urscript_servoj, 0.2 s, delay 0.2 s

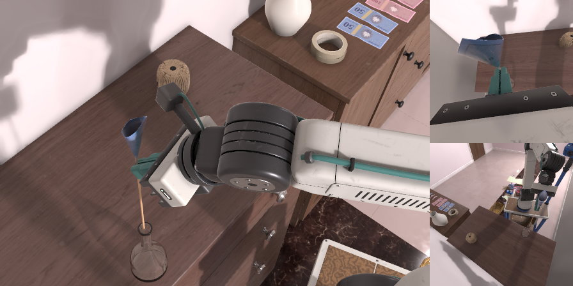R joints -13 -31 122 -19 48 27, 627 9 337, 70 -8 -71, -11 -99 0, 1. Camera 404 364 956, 20 -57 -80, -92 -39 5
servoj([-0.2330, -0.5431, 2.1240, -0.3249, 0.8411, 0.4663])
rq_move(253)

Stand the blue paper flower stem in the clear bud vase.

servoj([-0.2333, -0.5467, 2.2136, -0.3530, 0.7600, 0.5071])
rq_move(255)
